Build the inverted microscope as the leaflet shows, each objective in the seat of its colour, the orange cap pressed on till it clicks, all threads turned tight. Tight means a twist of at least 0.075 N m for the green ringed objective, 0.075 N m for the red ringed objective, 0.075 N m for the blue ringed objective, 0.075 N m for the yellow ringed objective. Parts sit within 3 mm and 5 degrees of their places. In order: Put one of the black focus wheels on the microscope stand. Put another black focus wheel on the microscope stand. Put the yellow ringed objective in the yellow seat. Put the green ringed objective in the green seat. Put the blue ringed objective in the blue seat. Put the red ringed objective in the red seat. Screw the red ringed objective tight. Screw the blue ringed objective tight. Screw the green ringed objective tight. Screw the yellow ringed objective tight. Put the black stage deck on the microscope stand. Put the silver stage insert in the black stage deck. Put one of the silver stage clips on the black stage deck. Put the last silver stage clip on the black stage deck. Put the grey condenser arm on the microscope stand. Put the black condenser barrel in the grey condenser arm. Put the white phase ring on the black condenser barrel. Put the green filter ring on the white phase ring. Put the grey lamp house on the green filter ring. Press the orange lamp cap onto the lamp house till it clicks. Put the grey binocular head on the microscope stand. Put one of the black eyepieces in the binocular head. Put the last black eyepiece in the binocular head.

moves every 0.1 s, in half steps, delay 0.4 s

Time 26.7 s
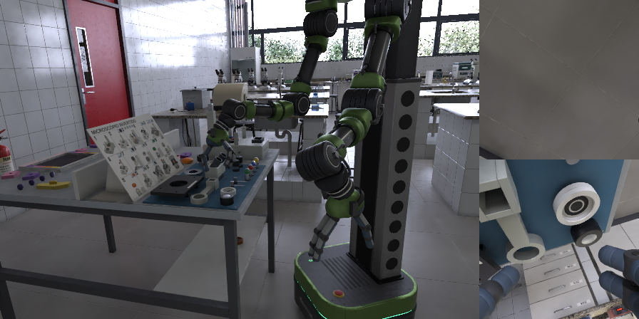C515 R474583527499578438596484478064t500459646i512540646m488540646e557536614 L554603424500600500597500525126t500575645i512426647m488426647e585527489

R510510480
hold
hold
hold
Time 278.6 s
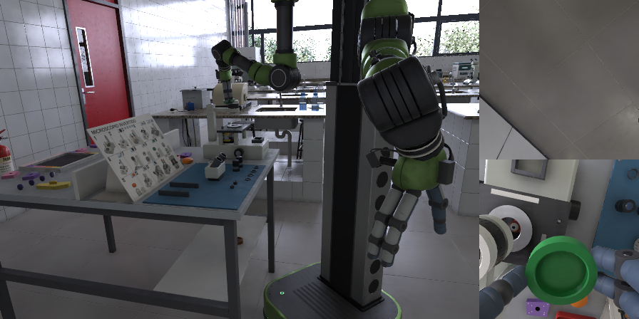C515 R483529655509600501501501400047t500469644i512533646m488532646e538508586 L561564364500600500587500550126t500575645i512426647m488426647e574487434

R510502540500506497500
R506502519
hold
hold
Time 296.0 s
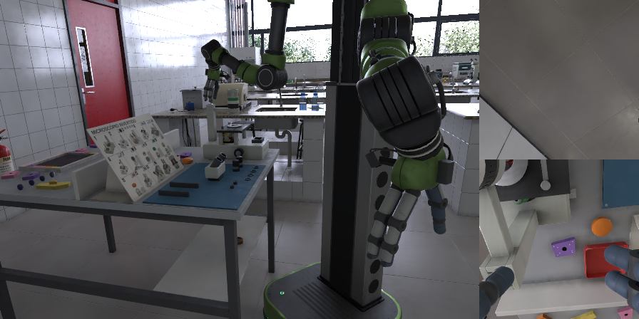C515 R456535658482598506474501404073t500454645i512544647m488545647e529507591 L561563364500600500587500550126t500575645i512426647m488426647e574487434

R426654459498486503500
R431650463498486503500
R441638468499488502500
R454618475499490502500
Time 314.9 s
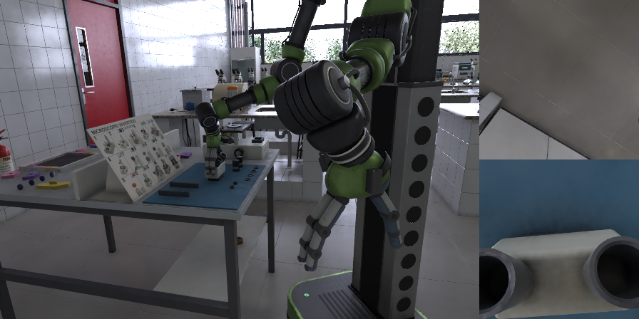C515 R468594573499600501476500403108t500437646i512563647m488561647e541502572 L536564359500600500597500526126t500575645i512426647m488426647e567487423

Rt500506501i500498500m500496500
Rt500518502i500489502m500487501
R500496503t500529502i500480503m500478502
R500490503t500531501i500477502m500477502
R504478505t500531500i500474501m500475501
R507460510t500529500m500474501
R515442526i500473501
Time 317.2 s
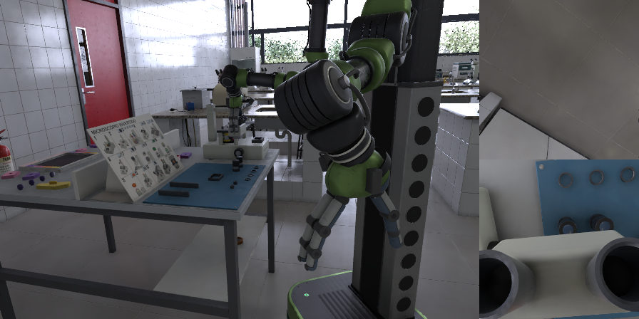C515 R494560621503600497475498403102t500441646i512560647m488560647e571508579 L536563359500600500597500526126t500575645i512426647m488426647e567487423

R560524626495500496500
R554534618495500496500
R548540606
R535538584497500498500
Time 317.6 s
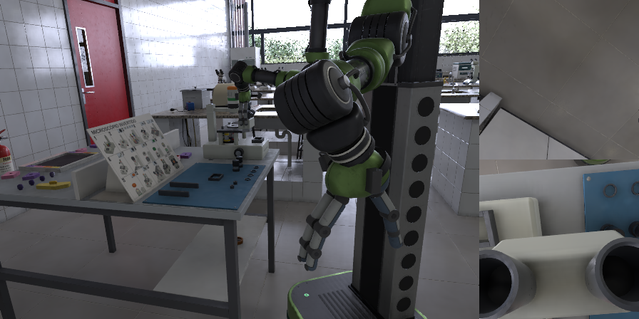C515 R505558641505600494474496404102t500441646i512560647m488560647e569508580 L536563359500600500597500526126t500575645i512426647m488426647e567487423

R524528558
R513518532
hold
R504500505
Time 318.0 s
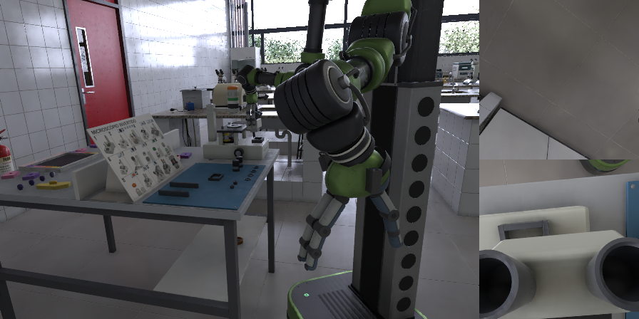C515 R514564659506599491474493404102t500441646i512560647m488560647e565507586 L536563359500600500597500526126t500575645i512426647m488426647e567487423

hold
hold
hold
hold
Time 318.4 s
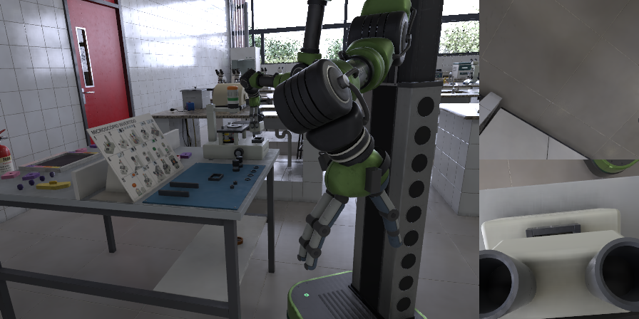C515 R516567665507599490474493404102t500441646i512560647m488560647e564507588 L536563359500600500597500526126t500575645i512426647m488426647e567487423

R503498500
hold
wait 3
R502500501
R502506501
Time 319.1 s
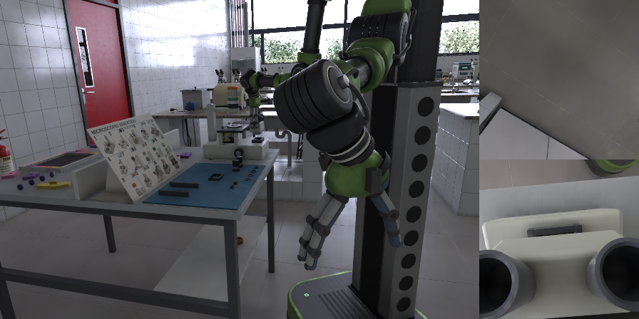C515 R516567665507599491474493404102t500441646i512560647m488560647e564507588 L536563359500600500597500526126t500575645i512426647m488426647e567487423

R503510502498500499500
R503510502
R503510502
R503510500
R503512500
R503510500
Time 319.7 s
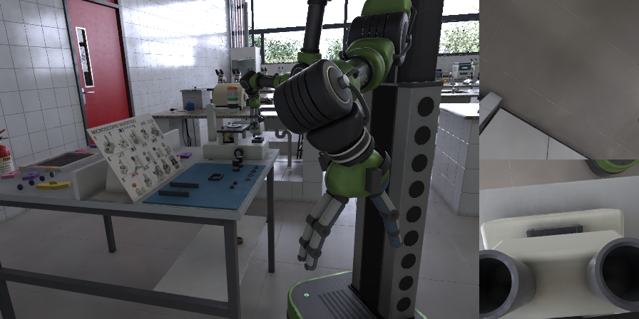C515 R516569665507599490474493404102t500441646i512560647m488560647e564507588 L536563359500600500597500526126t500575645i512426647m488426647e567487423

R502510501
R500506503
R499504504
R498500506
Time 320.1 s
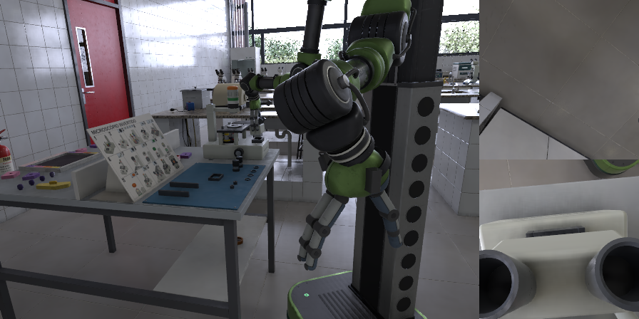C515 R516571665508599490474492404102t500441646i512560647m488560647e563507588 L536563359500600500597500526126t500575645i512426647m488426647e567487423

R498498506
R500500503505500504500
R503504500507500508500
R506508495510500510500
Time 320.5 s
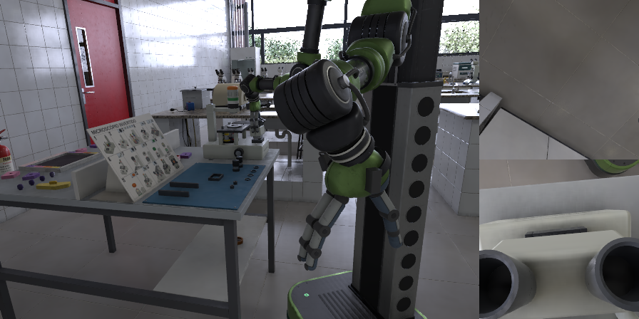C515 R516573665508599490474492404102t500441646i512560647m488560647e563507589 L536563359500600500597500526126t500575645i512426647m488426647e567487423

R508508493511500508500
R508510493511500508500
R506510495510500507500
R505512496
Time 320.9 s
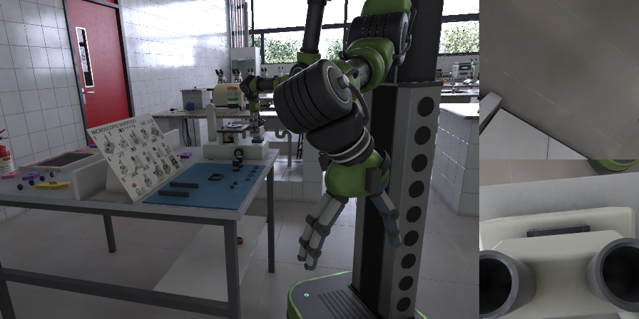C515 R516574666506600492474494404102t500441646i512560647m488560647e564507587 L536563359500600500597500526126t500575645i512426647m488426647e567487423

R504508498505500504500
hold
Rt500528500i500472501
hold
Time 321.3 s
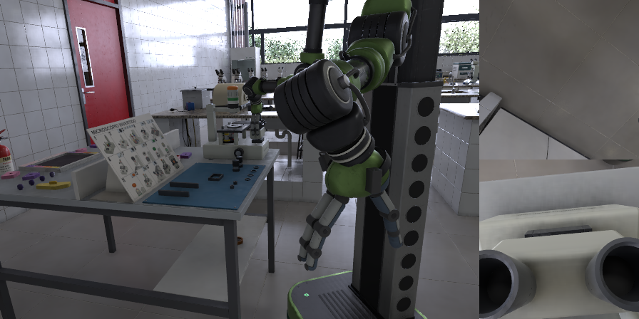C515 R517576665501600498474499403102t500441646i512560647m488560647e567508584 L536563359500600500597500526126t500575645i512426647m488426647e567487423

hold
R502500501t500520501i500480501m500481501
Rt500506501i500494501m500495501
Rt500499500i500501500m500501500
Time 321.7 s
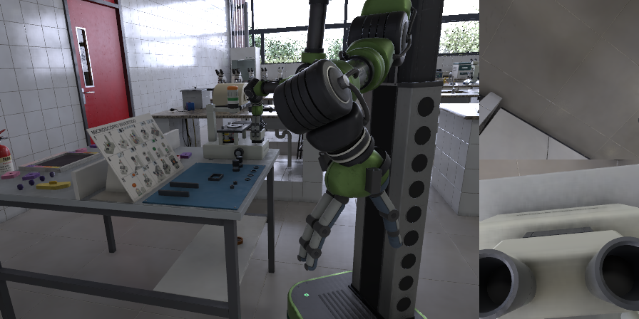C515 R517577665500600500474500403102t500441646i512560647m488560647e568508583 L536563359500600500597500526126t500575645i512426647m488426647e567487423

Rt500498500i500502500m500502500
Rt500497500i500503500m500503500
Ri500503500m500503500
Rt500498500
Ri500500501m500500501
R502496501t500498500i500499500m500499500
R502484501t500498500i500500499m500500499
R502470501t500498500i500501499m500501499
R502458501
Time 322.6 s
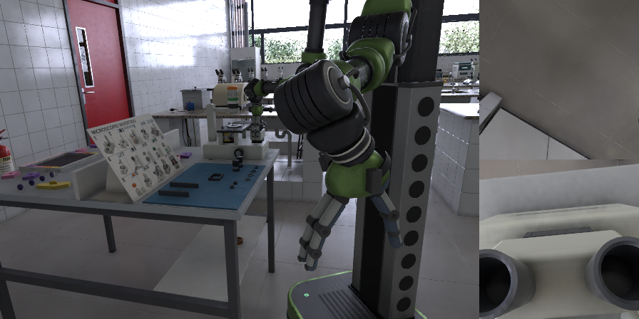C515 R517577665500600500474500403112t500436645i512565647m488565647e568508583 L536563359500600500597500526126t500575645i512426647m488426647e567487423

R502456501i500501500m500501500
R502468501
hold
R502494501
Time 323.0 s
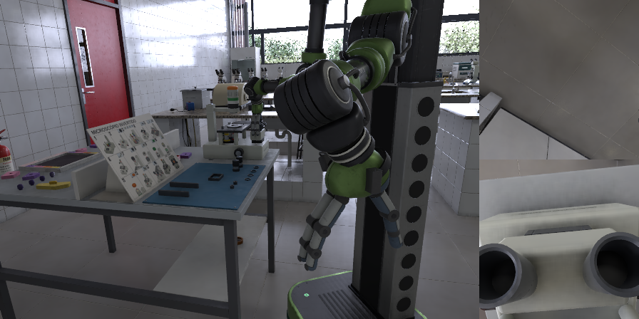C515 R517573665500600500474500403114t500434645i512565646m488565646e568508583 L536563359500600500597500526126t500575645i512426647m488426647e567487423

hold
hold
R496492495498494499500t500505500i500494500m500495500
R490484487498488499500t500512500i500488500m500488500
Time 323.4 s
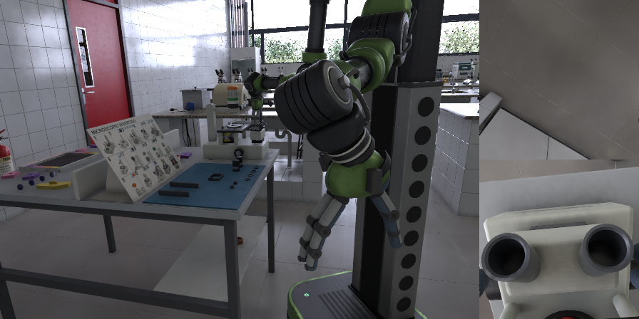C515 R517569664500600500474500403115t500434645i512565646m488566646e568508582 L536563359500600500597500526126t500575645i512426647m488426647e567487423

R479474472499476494500t500512500i500488500m500488500
R469466454499468492500t500512500i500488500m500488500
R462464434498458489500t500512500i500488500m500488500
R460468420498454489500t500512500i500487500m500488500
R460476410498452489500t500512500i500488500m500488500
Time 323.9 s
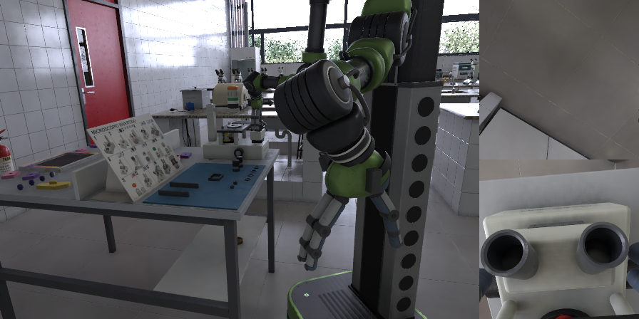C515 R516568663501600499478499402100t500441646i512558646m488558647e569508582 L536563359500600500597500526126t500575645i512426647m488426647e567487423

R461484405498452489500t500512500i500488500m500488500 L502498501
R461496403500452490500t500507500i500494500m500493500
R462506404501452488500t500507499i500494500m500494500
R463520407501452488500t500503500i500497500m500497500
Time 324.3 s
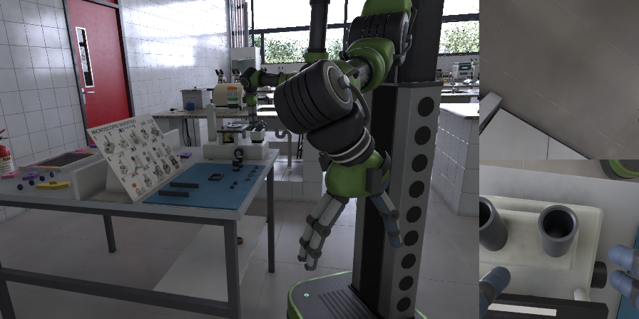C515 R510562653507600500501500400072t500455646i512544646m488545646e572508579 L536563359500600500597500526126t500575645i512426647m488426647e567487423

R463532412503454490500t500504500i500497500m500497500
R465548416502456491500t500514497i500489498m500489498
R466560422502458491500t500503500i500498500m500498500
R467568428502460491500t500511498i500491499m500491499
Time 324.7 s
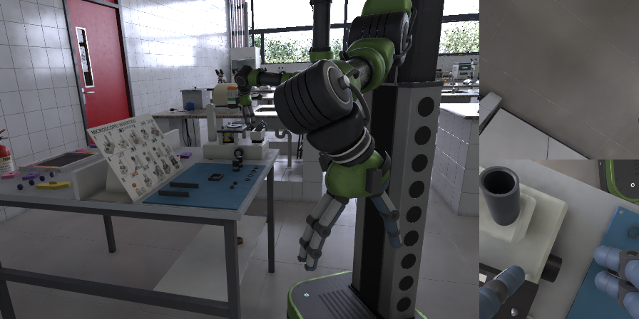C515 R503562637514599504528500404054t500465645i512535646m488536647e576508576 L536563359500600500597500526126t500575645i512426647m488426647e567487423

R469572434502462491500t500494502i500503501m500502501
R475572441502464494500
R479566449502468494500m500504501
R483552462502476497500
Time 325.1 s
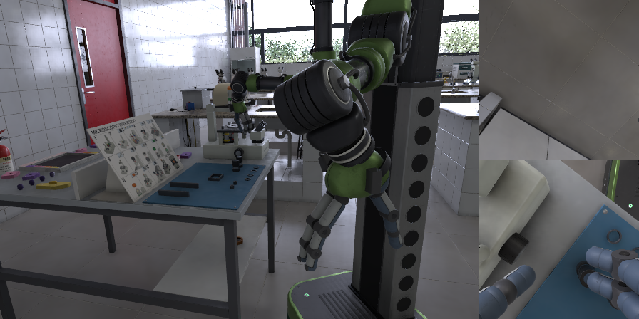C515 R497569623518598509551499414039t500473644i512529646m488529646e578508577 L536563359500600500597500526126t500575645i512426647m488426647e567487423

R490536477501484498500
R494520488500490500500
hold
hold
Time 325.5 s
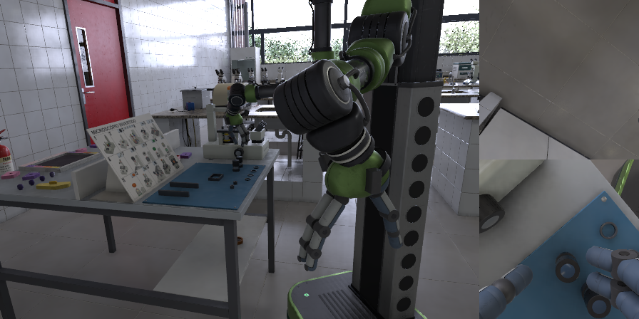C515 R492581614520597515566497425045t500468646i512531647m488531647e576508578 L536563359500600500597500526126t500575645i512426647m488426647e567487423

hold
hold
R503520502t500506500i500495500m500495500
R503538502
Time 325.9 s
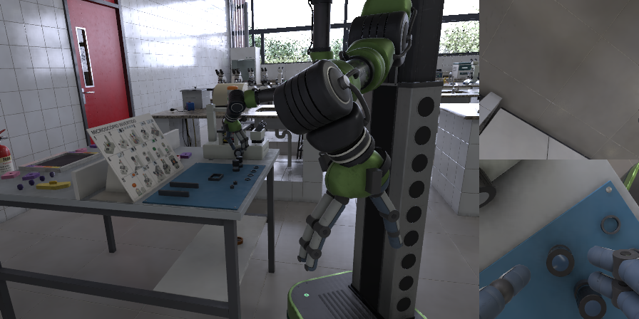C515 R491584611520597517571498429046t500468646i512531647m488531647e575508578 L536563359500600500597500526126t500575645i512426647m488426647e567487423

R503550502t500506500i500495500m500495500
R500552503t500506500i500495500m500495500
R503544502t500506500i500495500m500495500
R502534501t500506500i500495500m500495500
R502520501t500506500i500495500m500495500
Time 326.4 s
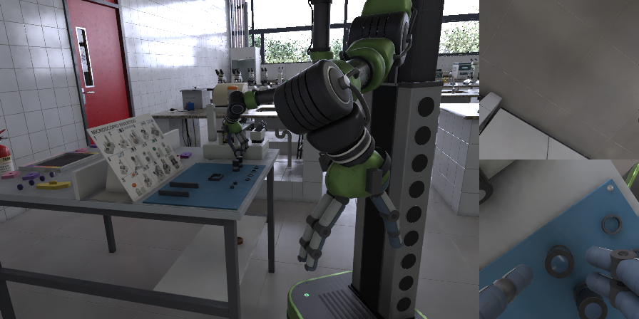C515 R491588611520597517571497429038t500473646i512528647m488527647e574508578 L536563359500600500597500526126t500575645i512426647m488426647e567487423

R500512503t500506500i500495500m500495500
Rt500501500i500495500m500494500
Rt500506498i500497499m500496499
Rt500514494i500491497m500491496
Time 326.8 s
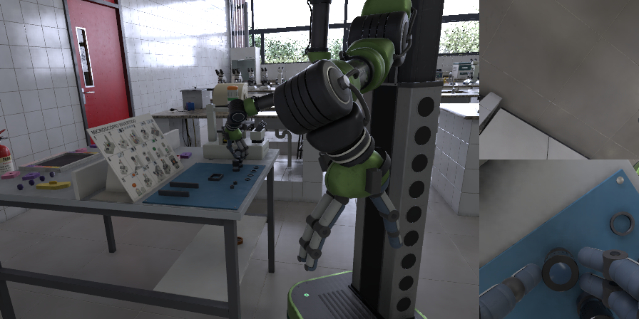C515 R491595611520597517571497429026t500479646i512522646m488522647e572508579 L536563359500600500597500526126t500575645i512426647m488426647e567487423

Rt500522490i500486495m500485494
Rt500522490i500485494m500484494
R502500501i500484494m500483494
R502496501
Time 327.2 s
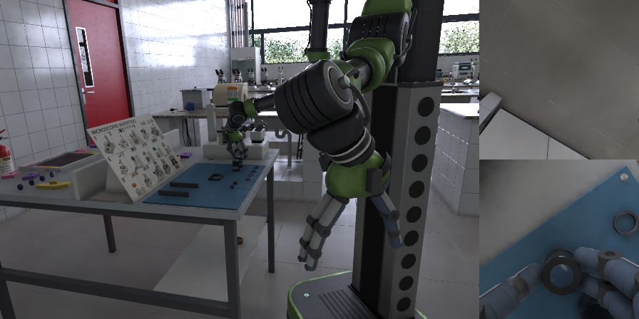C515 R491596611520597517571497429023t500480646i512520647m488520647e571508579 L536564359500600500597500526126t500575645i512426647m488426647e567487423

R502490501
R505474504500502500500
R508454509499504502500
R519430522496512505500
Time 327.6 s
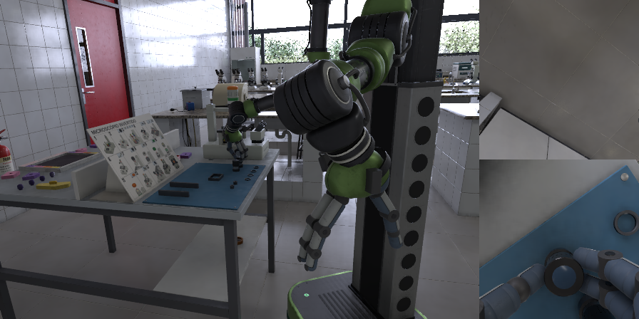C515 R491596611520597516571497429020t500483645i512520646m488520647e571508579 L536563359500600500597500526126t500575645i512426647m488426647e567487423

R531406541494520508500
R550388563493530512500
R566376582494536515500
R578376596494542518500
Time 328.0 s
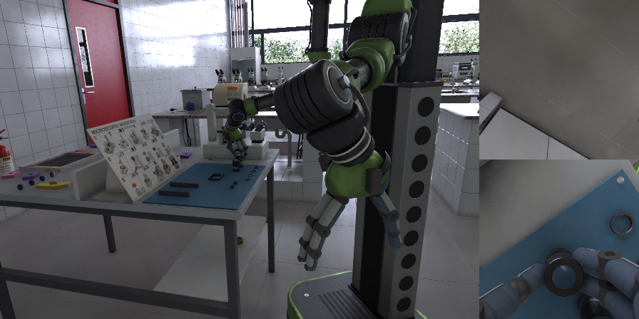C515 R492591612520597516570498428020t500483645i512520646m488520647e575508578 L536563359500600500597500526126t500575645i512426647m488426647e567487423

R585378607494544518500
R588386612496546519500
R594394618497548520500
R596412625499552522500
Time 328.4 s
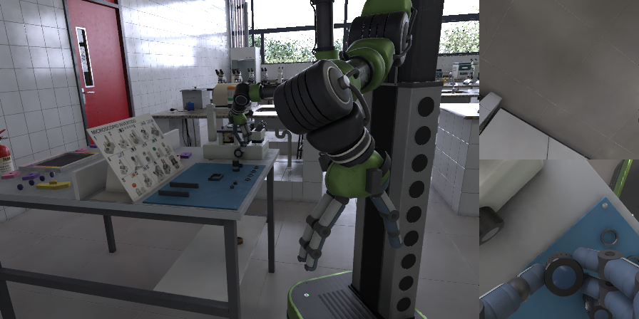C515 R500574622515599509557499418020t500483645i512520646m488520647e584507574 L536563359500600500597500526126t500575645i512426647m488426647e567487423

R600436633499556524500
R595466637502558524500
R586494632504556525500
R567512613504548521500
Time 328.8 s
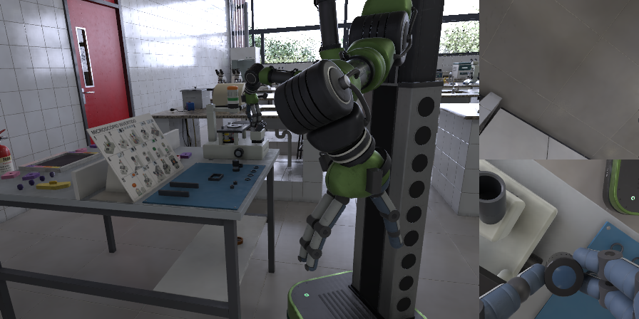C515 R514555639504600504534502406020t500483645i512520646m488520647e585506568 L536563359500600500597500526126t500575645i512426647m488426647e567487423

R546520582504536515500
R526516552504522508500
hold
R506504512
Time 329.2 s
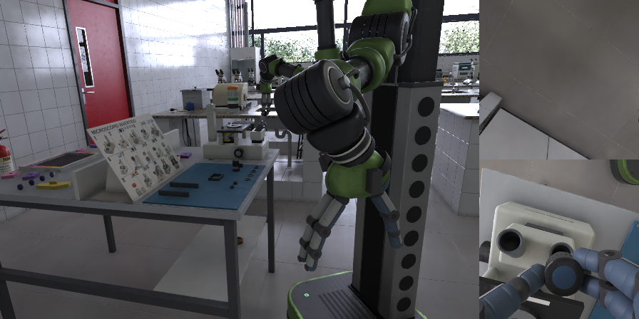C515 R528549660491600505503505400020t500483645i512520646m488520647e578507568 L536563359500600500597500526126t500575645i512426647m488426647e567487423

hold
hold
Rt500519492i500484494m500482493
hold
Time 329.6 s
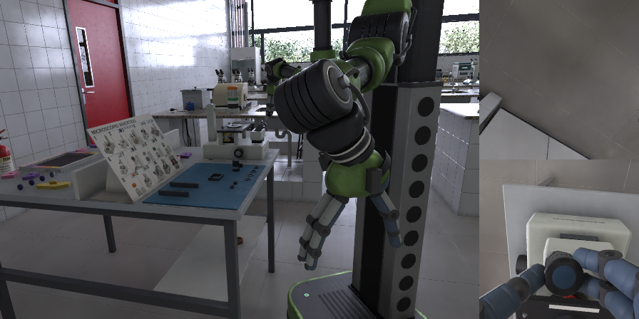C515 R533552669487599507490506401020t500483645i512520646m488520647e576507570 L536563359500600500597500526126t500575645i512426647m488426647e567487423

hold
hold
R500500503
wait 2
R500502503500500503500
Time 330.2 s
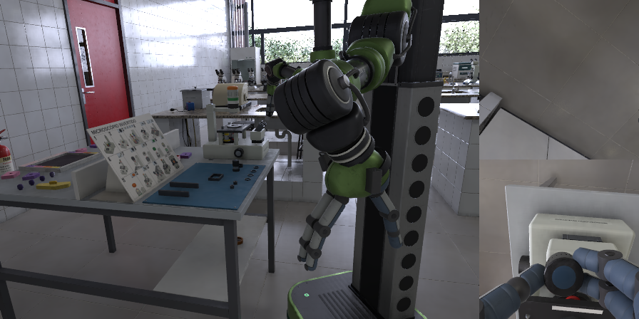C515 R532552669487599508490507401020t500483645i512520646m488520646e576507570 L536563359500600500597500526126t500575645i512426647m488426647e567487423

R498506503
R495510504499500504500
R495512504501500506500
R494512505
R495512504
R494512505
R492512504
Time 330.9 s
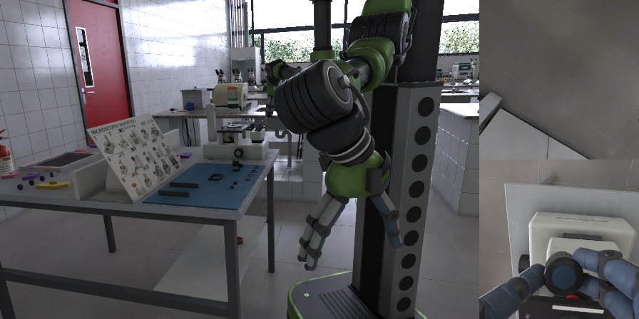C515 R532553669486599508490506401020t500483645i512520646m488520646e576507570 L536563359500600500597500526126t500575645i512426647m488426647e567487423

hold
R496504502
R496500502
R496500502
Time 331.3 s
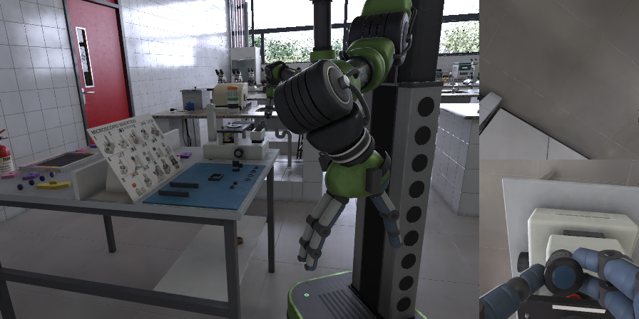C515 R530555670484598508489507401020t500483645i512520646m488520646e575507571 L536563359500600500597500526126t500575645i512426647m488426647e567487423

R499502502501498508500
R503506502501498518500
R506512502502498524500
R505514504502498527500
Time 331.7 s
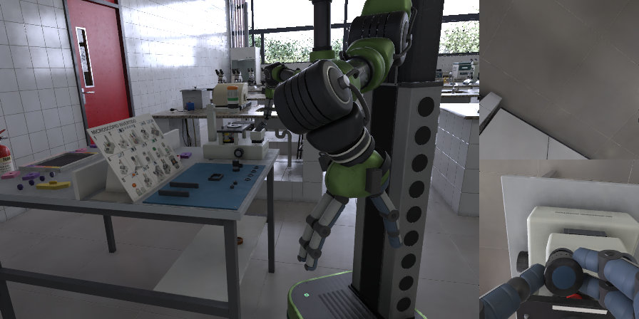C515 R529556670484598508489507401020t500483645i512519646m488520646e575507571 L536563359500600500597500526126t500575645i512426647m488426647e567487423

R505516504504498525500
R505514504502498521500
R502514504502498514500
R498512503501498508500
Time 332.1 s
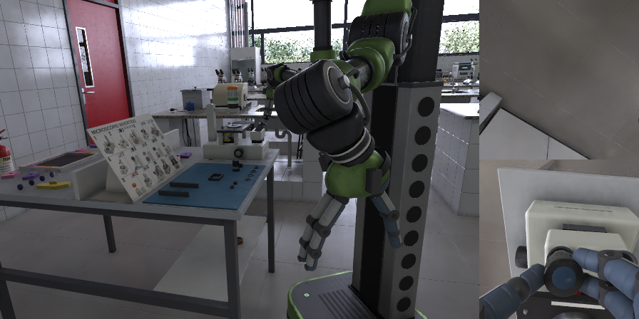C515 R529557670475597509490507401020t500483645i512519646m488520646e576507568 L536563359500600500597500526126t500575645i512426647m488426647e567487423

R495514504501500506500
R495514504
R494512505
R495508504
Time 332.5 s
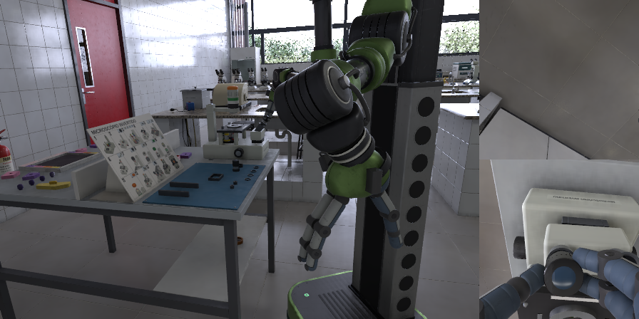C515 R529559670465593510490507401020t500483645i512519646m488520646e576507566 L536563359500600500597500526126t500575645i512426647m488426647e567487423

hold
hold
hold
Rt500518493
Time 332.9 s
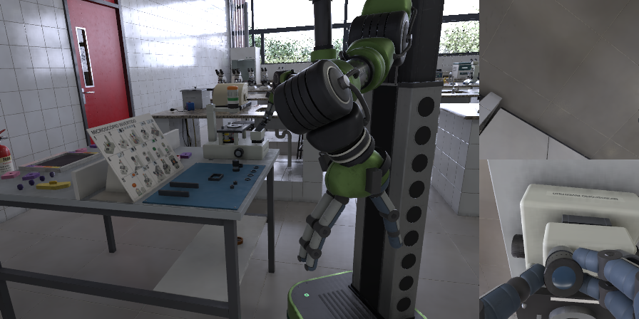C515 R528561670463593510490507401020t500483645i512519646m488520646e576507567 L536563359500600500597500526126t500575645i512426647m488426647e567487423

Rt500509497i500492497m500491497
Rt500499500i500500501m500500501
Rt500499500i500502500m500502500
Rt500498500i500503500m500503500
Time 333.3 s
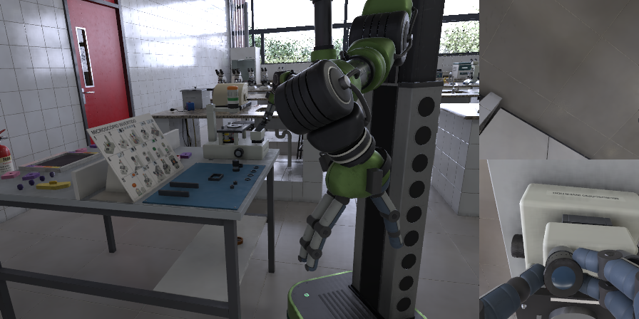C515 R528561670463592510490507401020t500482645i512519646m488520646e576507567 L536564359500600500597500526126t500575645i512426647m488426647e567487423

R500504503t500497500i500504500m500504500
Rt500490500i500509500m500509500
Rt500488500i500511500
Ri500507500
Rt500495500m500503500
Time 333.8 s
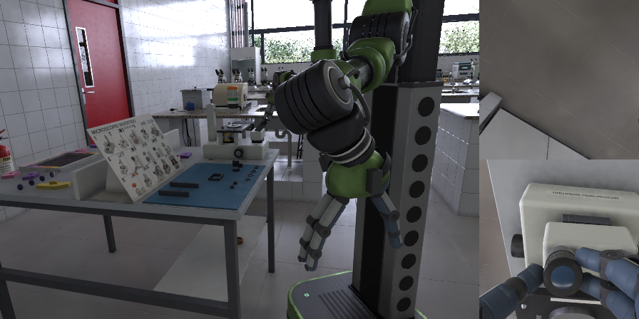C515 R528562671463592510490507401025t500480645i512522646m488522647e576507567 L536563359500600500597500526126t500575645i512426647m488426647e567487423

hold
R502498501
R503496502
R507488498
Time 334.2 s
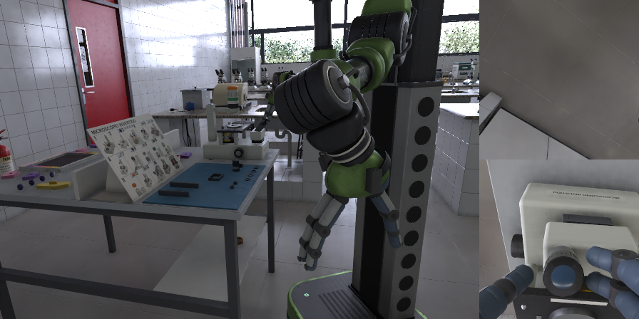C515 R528562671463592510490507401045t500468645i512531647m488530647e576507567 L536563359500600500597500526126t500575645i512426647m488426647e567487423

R513476492500500497500
R510464473498502496500
R498452446496504492500
R475456411494506488500
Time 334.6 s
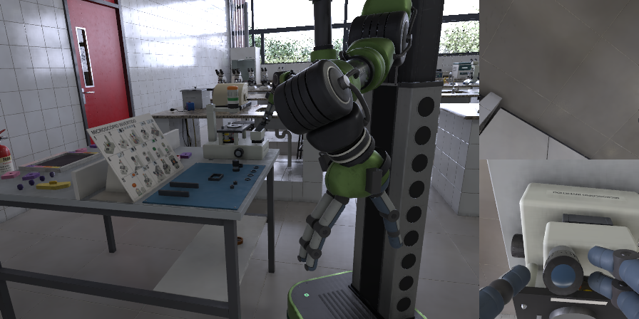C515 R528561671463592510490507401046t500468645i512531647m488531647e576507567 L536563359500600500597500526126t500575645i512426647m488426647e567487423

R449466381493508482500
R430490364492508481500
R417510357492510481500
R413532359492510481500
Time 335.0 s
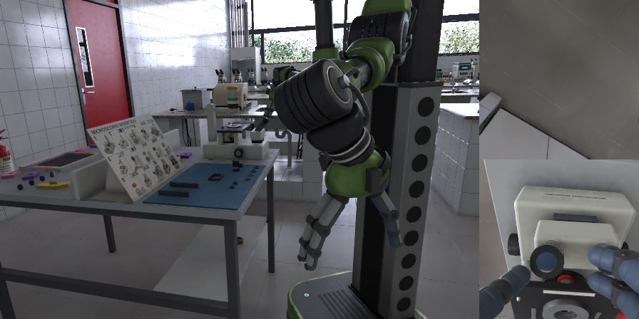C515 R528555663467594509489506401046t500468645i512531647m488531647e579506562 L536563359500600500597500526126t500575645i512426647m488426647e567487423

R410550360490510483500
R412564364489508482500
R414576365489508482500
R416584369489508482500
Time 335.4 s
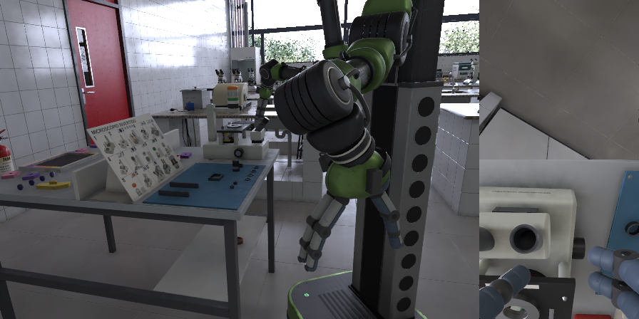C515 R515555640478597507484503401046t500468645i512531647m488531647e590505563 L536564358500600500597500526126t500575645i512426647m488426647e567487423

R419594371489508484500
R428596383489508484500
R437592400490508487500
R454576425491506488500
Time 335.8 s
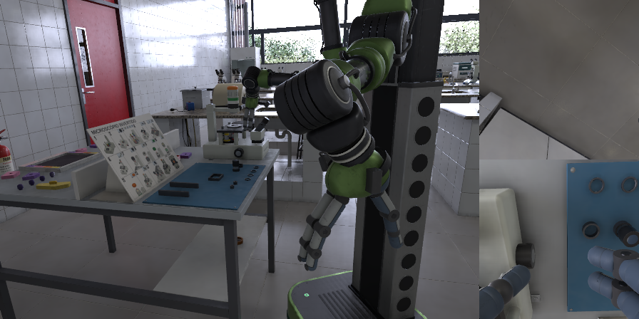C515 R501566618488599503479500402046t500468645i512531647m488531647e586507574 L536563359500600500597500526126t500575645i512426647m488426647e567487423

R470554450493504492500
R485530474
R496514489
hold
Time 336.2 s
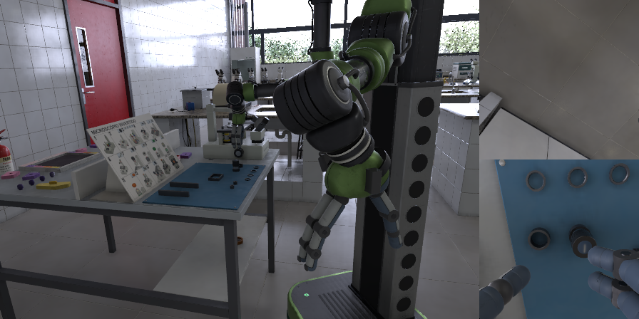C515 R490581601496600499475498403046t500468645i512531647m488531647e572508579 L536564358500600500597500526126t500575645i512426647m488426647e567487423

hold
hold
R500500503498500499500
hold
